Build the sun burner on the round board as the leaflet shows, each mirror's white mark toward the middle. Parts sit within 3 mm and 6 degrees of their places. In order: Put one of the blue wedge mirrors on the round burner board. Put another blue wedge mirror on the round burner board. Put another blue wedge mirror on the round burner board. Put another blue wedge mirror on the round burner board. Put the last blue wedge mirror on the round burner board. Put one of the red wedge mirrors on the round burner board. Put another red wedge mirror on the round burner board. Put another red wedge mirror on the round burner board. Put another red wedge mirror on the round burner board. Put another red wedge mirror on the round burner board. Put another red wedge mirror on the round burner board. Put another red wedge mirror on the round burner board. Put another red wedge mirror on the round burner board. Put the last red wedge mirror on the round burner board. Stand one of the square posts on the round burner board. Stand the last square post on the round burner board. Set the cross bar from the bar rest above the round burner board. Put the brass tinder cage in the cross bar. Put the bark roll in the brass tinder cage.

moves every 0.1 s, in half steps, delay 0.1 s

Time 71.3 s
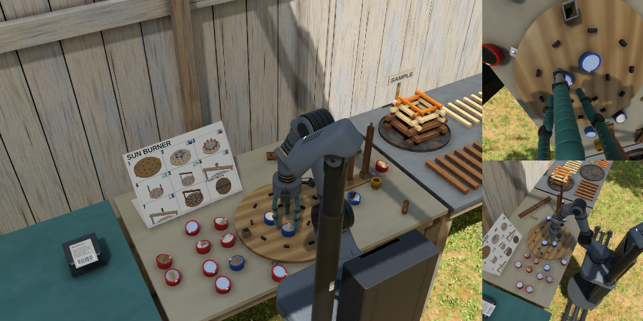C538 R526826585500600501422499563063e545705555

R417502443497516500500
R415510438499518501500
R415512438500518500503
R415512438500516500500
R413512439499516501500
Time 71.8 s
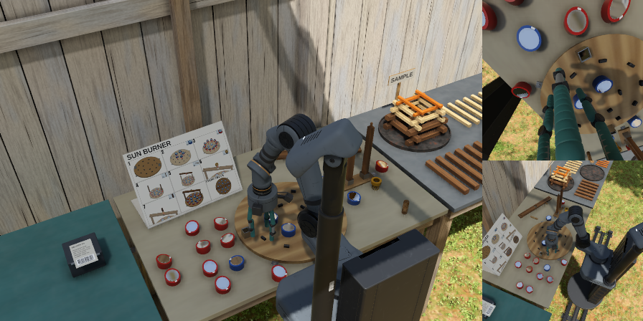C538 R504827569501600501433500575064e530705546

R415514441499520501500
R420514444499522501500
R434518452499514501500
R452520465500506503500
R475518483
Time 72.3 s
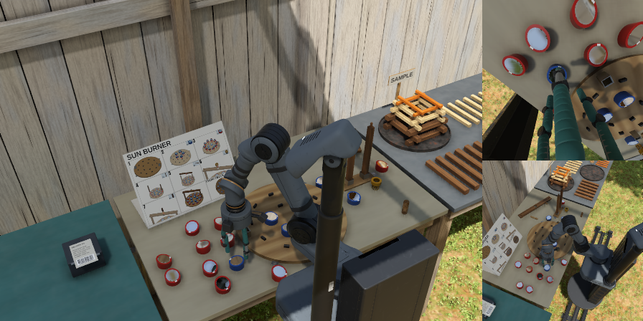C538 R483831554501600500446500584066e512708539

R493514496
R500510500
hold
hold
hold
R501516499500498500500
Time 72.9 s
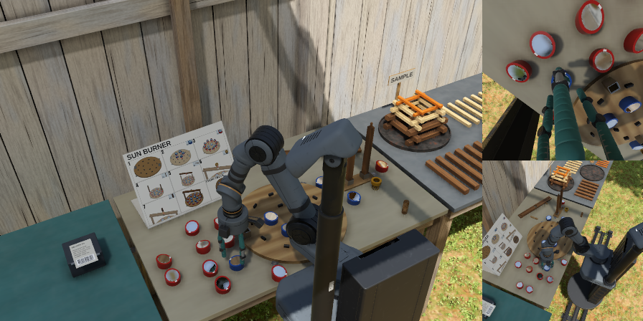C538 R481834552500600500446500584066e508709539

R503530497
R501538499
R500540500
R500536500
R500526500500500500500
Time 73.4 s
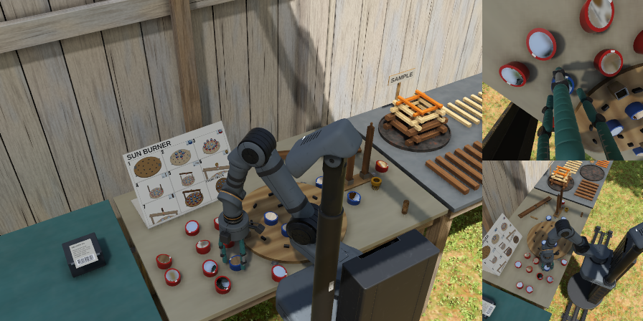C538 R482842552500600500445500584066e502713542

R500514500
R500504500
hold
R500500500500500500480
R500500500
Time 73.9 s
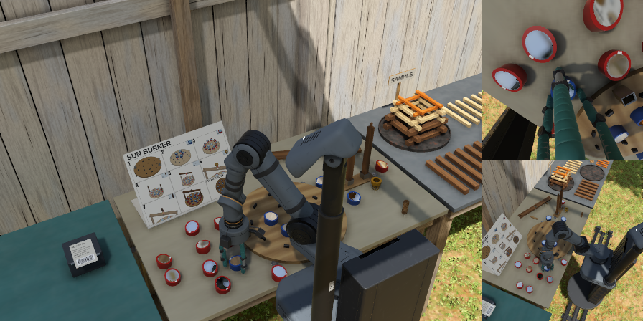C538 R482845552500600500445500584066e499716544

hold
hold
hold
hold
hold
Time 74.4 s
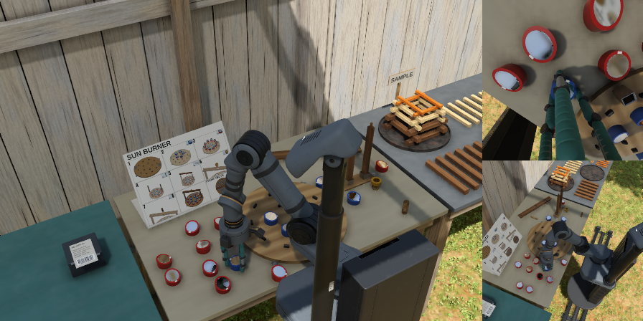C538 R482845552500600500445500584052e499716544

R500500500500500500493
R500500500500500500504
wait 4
R500480500
R500458500
R503440500
R508434506
R534446523
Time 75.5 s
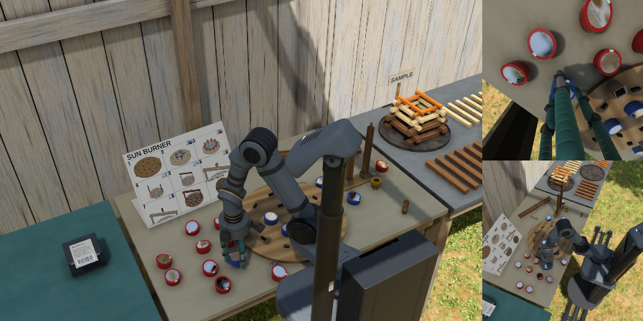C538 R482837552500600500445500584052e505711540

R559466541e561478505
R577482551
R584494555
R587498558
R587498558
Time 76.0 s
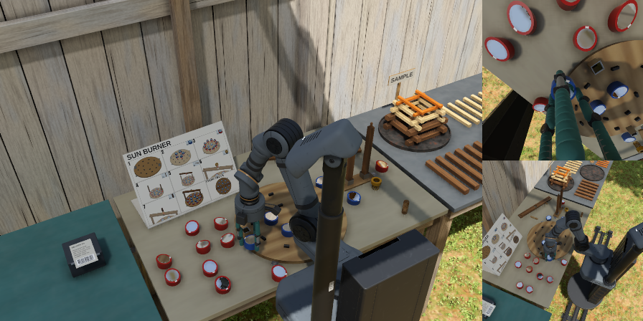C538 R497829563500600500445500584052e522705543

R585500557
R585500557
R587500558
R587500558
R587498558
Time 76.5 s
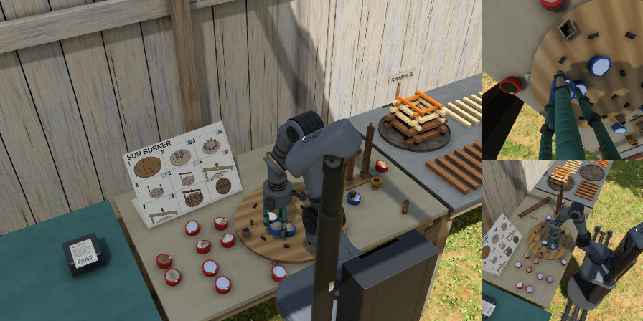C538 R521829579500600500445500583052e538705552

R585498557
R584502555503500500500
R581508555
R562518543
R539528526
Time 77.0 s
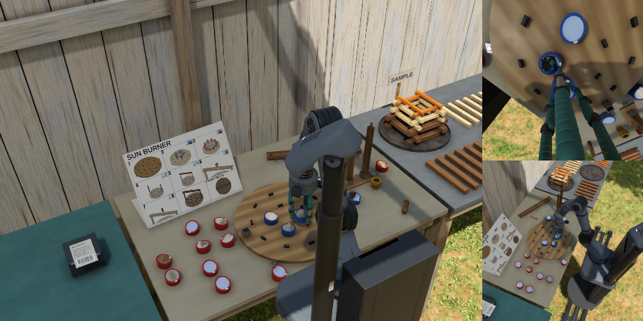C538 R544829594499600500445499583052e554707561

R517526512
R504516504
R500508500
hold
R500502500
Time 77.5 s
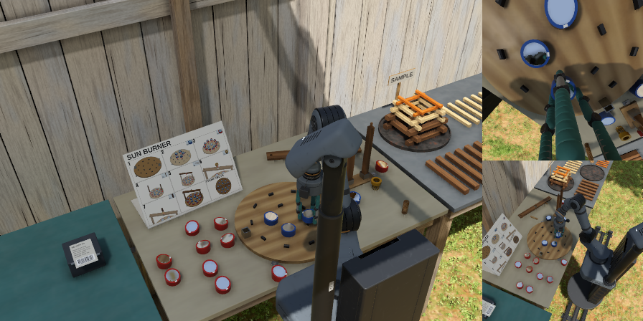C538 R549835598500600501445499583052e556710568

hold
hold
hold
R500510500
R501522499
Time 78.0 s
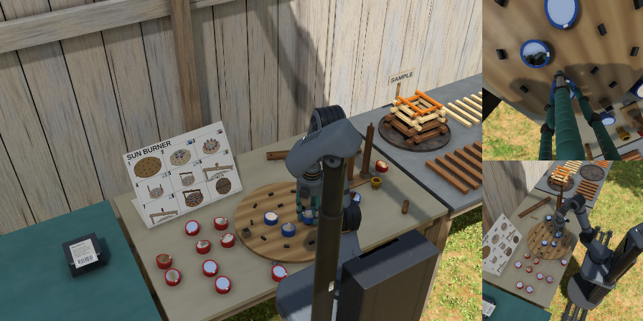C538 R549835598500600501445499583052e556710568

R501524499
R500518500
R499514499
R499512499
R500510500
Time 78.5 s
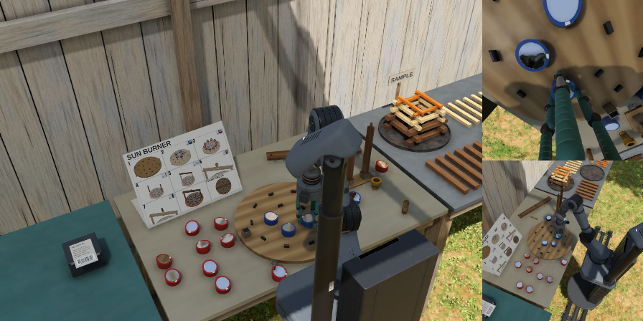C538 R549840598500600501445499583052e555713572

R500508500
hold
hold
R500502500500498500511
hold
